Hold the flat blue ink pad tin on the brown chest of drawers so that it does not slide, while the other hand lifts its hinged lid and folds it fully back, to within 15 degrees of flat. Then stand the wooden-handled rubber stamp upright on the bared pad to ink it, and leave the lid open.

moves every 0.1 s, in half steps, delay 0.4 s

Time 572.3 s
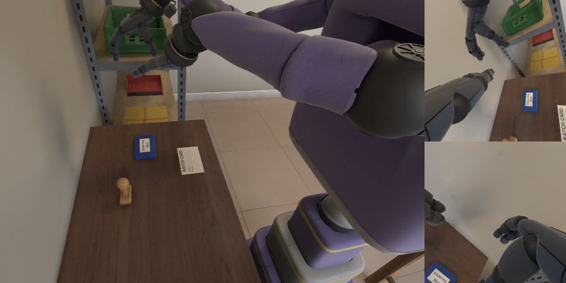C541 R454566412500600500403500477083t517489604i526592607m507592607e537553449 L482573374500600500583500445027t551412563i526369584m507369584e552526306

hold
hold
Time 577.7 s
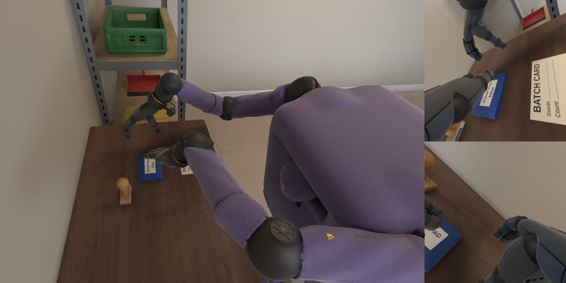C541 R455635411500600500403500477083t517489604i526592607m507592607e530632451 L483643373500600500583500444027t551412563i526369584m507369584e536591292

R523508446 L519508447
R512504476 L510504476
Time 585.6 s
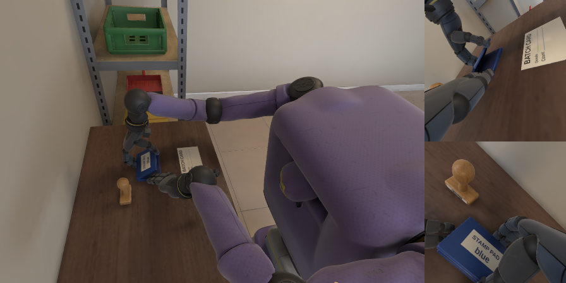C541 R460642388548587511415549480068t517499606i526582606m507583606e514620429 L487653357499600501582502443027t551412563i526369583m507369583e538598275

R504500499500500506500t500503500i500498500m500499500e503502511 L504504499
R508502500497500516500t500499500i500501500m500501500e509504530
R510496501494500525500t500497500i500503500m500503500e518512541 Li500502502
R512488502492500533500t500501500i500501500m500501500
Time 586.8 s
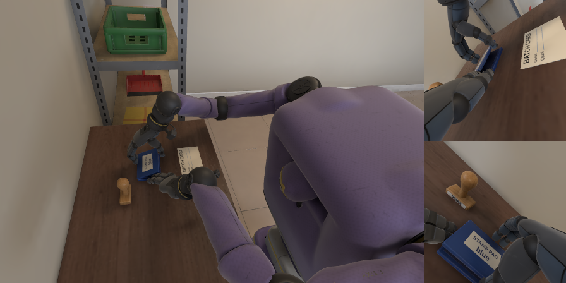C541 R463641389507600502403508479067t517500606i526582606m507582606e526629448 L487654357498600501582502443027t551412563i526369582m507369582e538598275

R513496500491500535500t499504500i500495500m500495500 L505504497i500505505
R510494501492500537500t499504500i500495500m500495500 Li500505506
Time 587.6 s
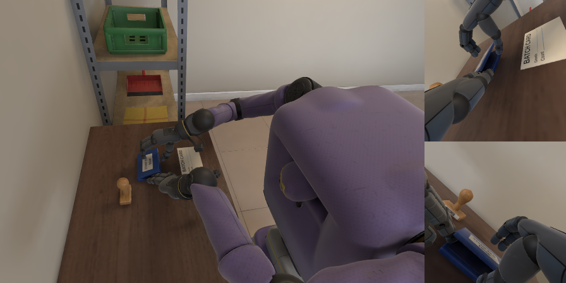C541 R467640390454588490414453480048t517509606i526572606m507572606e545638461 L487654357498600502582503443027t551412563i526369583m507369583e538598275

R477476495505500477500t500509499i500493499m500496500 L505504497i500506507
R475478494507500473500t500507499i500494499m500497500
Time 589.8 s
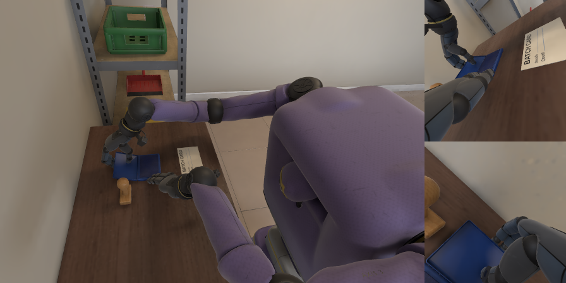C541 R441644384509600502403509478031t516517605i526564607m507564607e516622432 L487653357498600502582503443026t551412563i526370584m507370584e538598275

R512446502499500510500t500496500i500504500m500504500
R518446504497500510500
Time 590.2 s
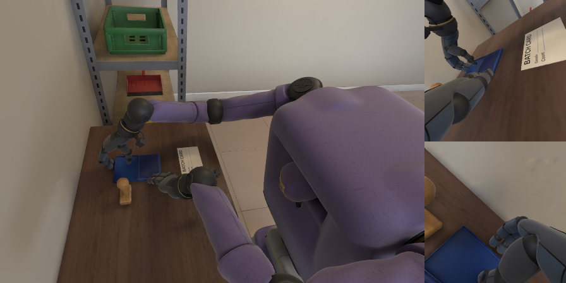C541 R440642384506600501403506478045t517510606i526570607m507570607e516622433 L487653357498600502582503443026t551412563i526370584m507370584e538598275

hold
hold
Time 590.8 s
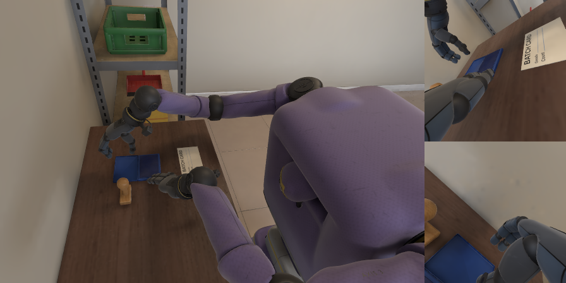C541 R442633385500600500402500478050t517507606i526573607m507573607e516621435 L487653357498600502582503443026t551412563i526370585m507370585e538598275

hold
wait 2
R504488493 L506496495i500508508
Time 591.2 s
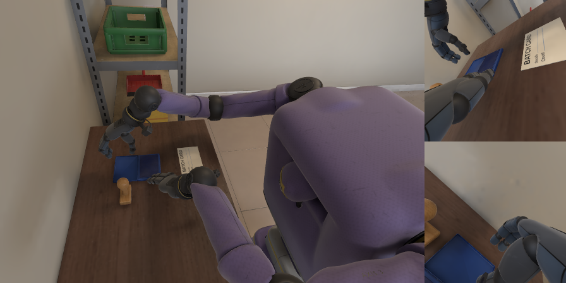C541 R442633384500600500402500478050t517507606i526573607m507573607e516621435 L487653357498600502582503443026t551412563i526370585m507370585e538598275

R508478488500498500500 L506486495
R510466482500496500500 L503474497i500507507
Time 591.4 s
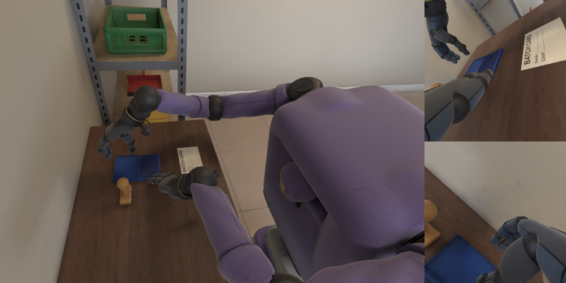C541 R442633384500600500402500478050t517507606i526573607m507573607e516621435 L487653357498600502582503443026t551412563i526370585m507370585e538598275

R511460478500494500500 L505462497
R513460473500494500500 L518450497i500499499
R514464469500494500500 L533442494i500497497
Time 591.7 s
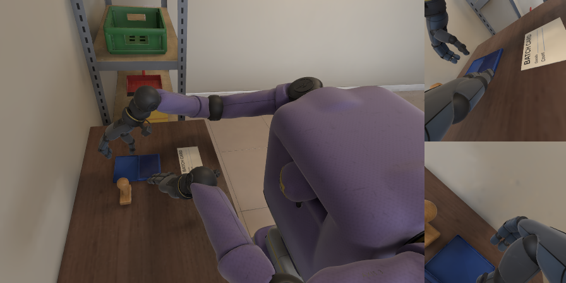C541 R443632383500600500402500478050t517507606i526573607m507573607e515620434 L487653357498600501582502443025t551412563i526371586m507371586e538597275

R517470466500494500500 L549438492
R518478462499492502500 L559440491
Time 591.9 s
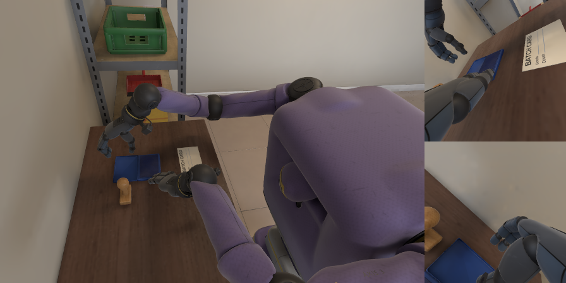C541 R443628382500600500403500476050t517507606i526573607m507573607e514618433 L487650357499600501582501443023t551412563i526373588m507373588e538595275

R519488460500490500500 L570452491
R520494458500490500500e494494479 L577466489
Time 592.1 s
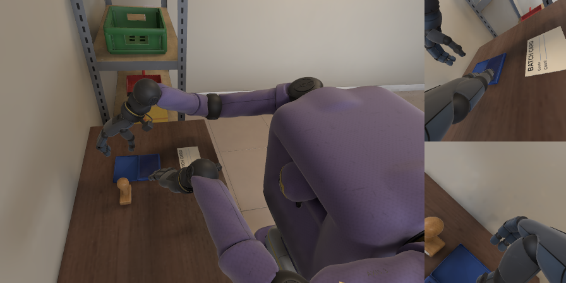C541 R444625379500600500403500474050t517507606i526573607m507573607e514617432 L488646357499600500582501443023t551412563i526373588m507373588e538594274

R520498456500492500500e496496480 L573478489
R520500456500492500500 L564486491
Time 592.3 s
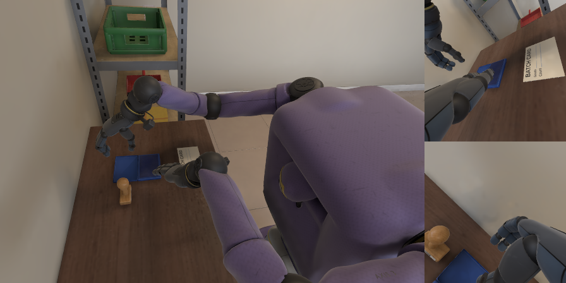C541 R446622375500600500404500472050t517507606i526573607m507573607e512616429 L495638356499600500582501443025t551412563i526371585m507371585e539588270

R518502462500492500500 L550492493
R514502469500492500500 L538492493
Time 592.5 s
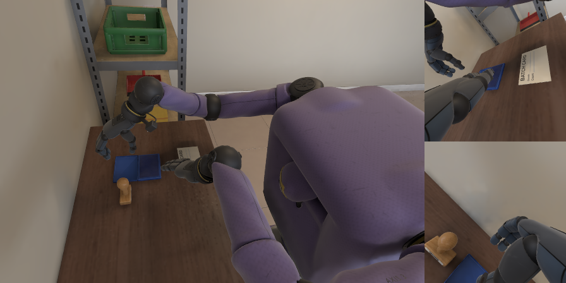C541 R448621372500600500405500469050t517507606i526573607m507573607e512616428 L500634355499600500582501443026t551412563i526370585m507370585e539586268

R512502476500494500500 L522494496
R509500484
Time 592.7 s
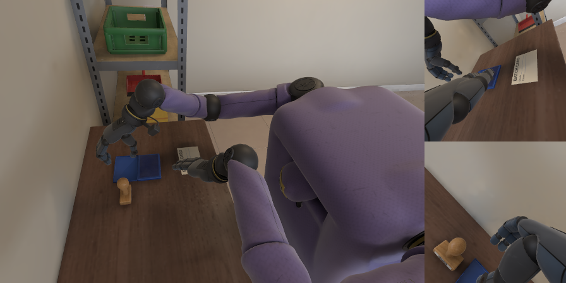C541 R450621366500600500406500465050t517507606i526573607m507573607e512615425 L510631354499600500582501443026t551412563i526370585m507370585e541584265

R507500492
hold
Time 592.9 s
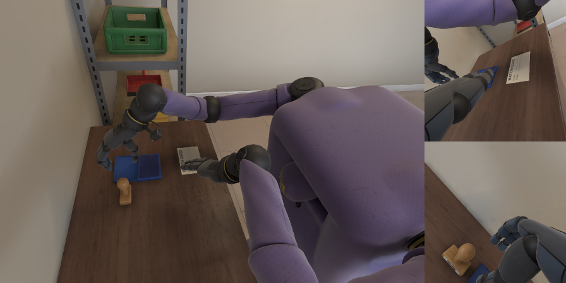C541 R452621362500600500407500462050t517507606i526573607m507573607e511616423 L515631353500600500582501443026t551412563i526370585m507370585e541583264

hold
hold
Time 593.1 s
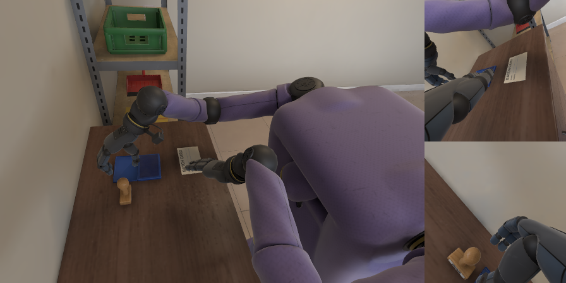C541 R453622359500600500408500460050t517507606i526573607m507573607e511616422 L516631353500600500582500443026t551412563i526370585m507370585e541583264

R500508487t500504500i500498500m500499500
R499522477t500509500i500495500m500497500
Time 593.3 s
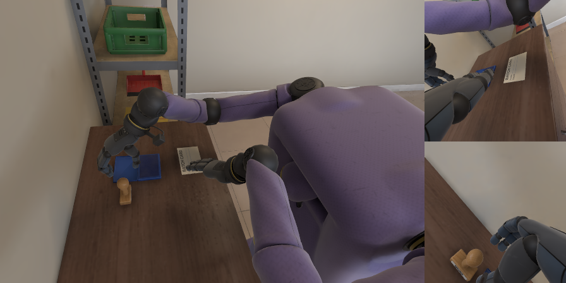C541 R453622359500600500408500460050t517507606i526573607m507573607e511616421 L516631353500600500582500443026t551412563i526370585m507370585e541583264

R500536479500498500500t500505500m500495500
R502542488t500503500i500497500m500499500
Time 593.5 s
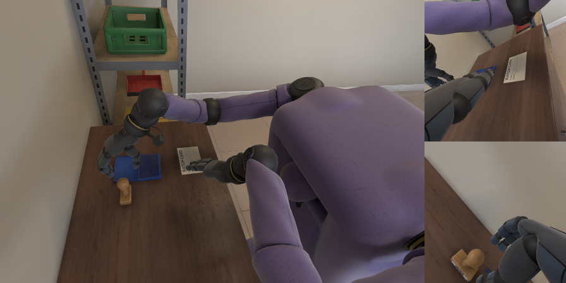C541 R453622359500600500408500460050t517507606i526573607m507573607e511616421 L516631353500600500582500443026t551412563i526370585m507370585e541583264

R502540494t500507499i500494499m500497499
R503530497t500501500i500498500m500499500
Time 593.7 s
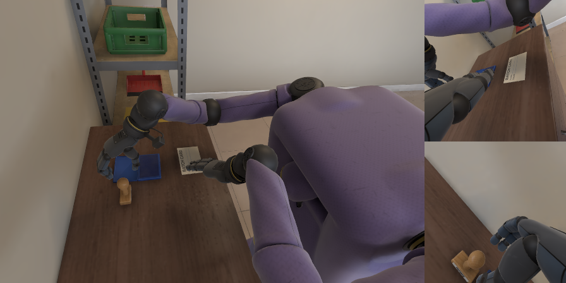C541 R452625356501600500408501461045t517511606i526571607m507571607e512617420 L516631353500600500582500443026t551412563i526370585m507370585e541583264

R503516499t500506499i500494499m500497499
Rt500501500i500499500m500499500
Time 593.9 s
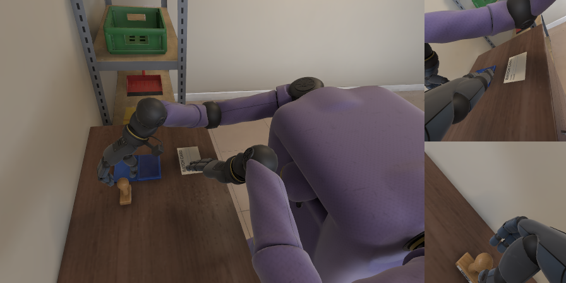C541 R452630355501600500408501460040t517513606i526569607m507569607e512619419 L516631353500600500582500443026t551412563i526370585m507370585e541583264

Rt500507499i500495499m500498500
Rt499500500i500499500m500500501
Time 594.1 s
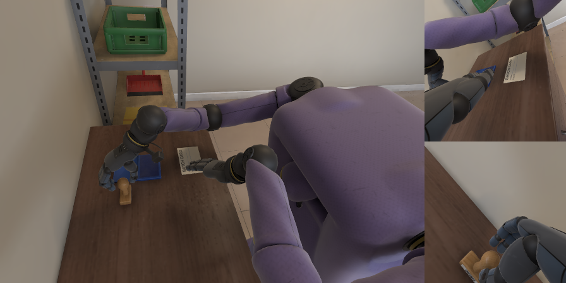C541 R452633355501600500408500460035t517517605i526567606m507567606e513621420 L516631353500600500582500443026t551412563i526370585m507370585e541583264

Rt500504500i500496500m500498500
Rt501509498i500492498m500496499
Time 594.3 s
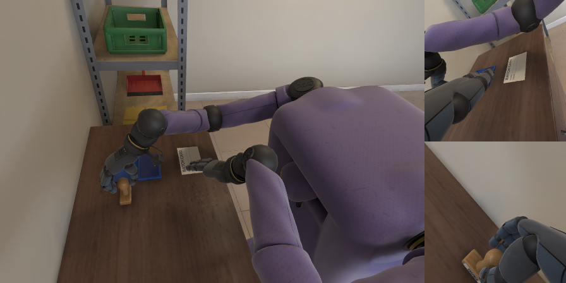C541 R452634355500600500408500460032t517518605i526565606m507565606e513622420 L516631353500600500582500443026t551412563i526370585m507370585e541583264

Rt501512497i500491497m500495499
Ri500492498
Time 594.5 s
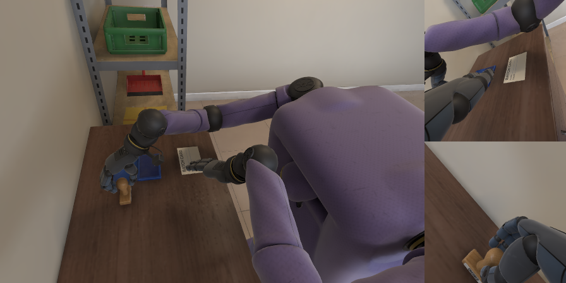C541 R452634355500600500408500460029t517520605i526564606m507564606e513622420 L516631353500600500582500443026t551412563i526370585m507370585e541583264

Rt500511498i500491498m500495500
hold
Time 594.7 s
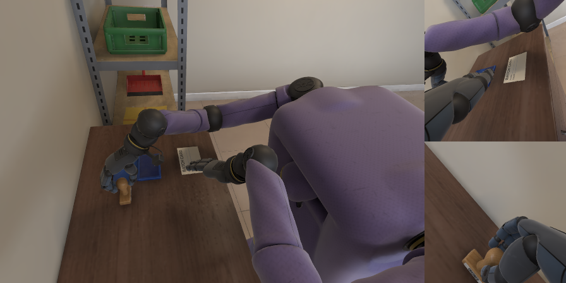C541 R452634355500600500408500460026t517521605i526563606m507563606e513622420 L516631353500600500582500443026t551412563i526370585m507370585e541583264

Rt499511498i500491498
Rt499512497i500490497m500495499
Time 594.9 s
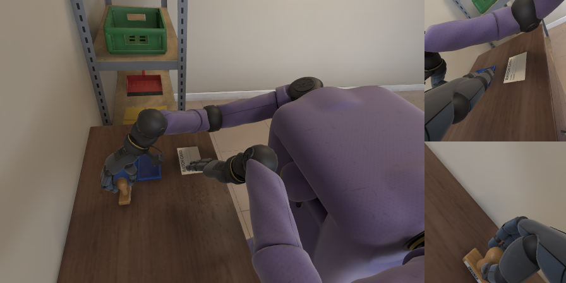C541 R452634355500600500408500460024t518523604i526562606m507562606e513622420 L516631353500600500582500443026t551412563i526370585m507370585e541583264

R504492501
R503472503
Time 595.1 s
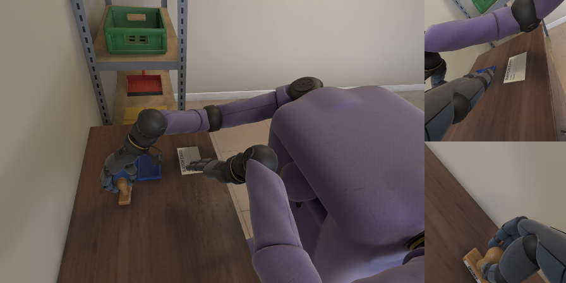C541 R452634355500600500408500460024t519523605i526562606m507562606e513622420 L516631353500600500582500443026t551412563i526370585m507370585e541583264

R507448511
R518440537500502500500
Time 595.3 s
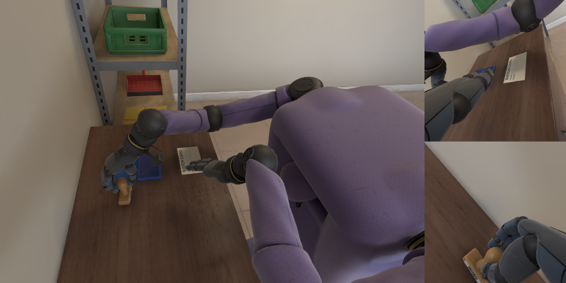C541 R452634355500600500408500460023t519523605i526562606m507562606e513622420 L516631353500600500582500443026t551412563i526370585m507370585e541583264

R529446568
R537468587500502500500
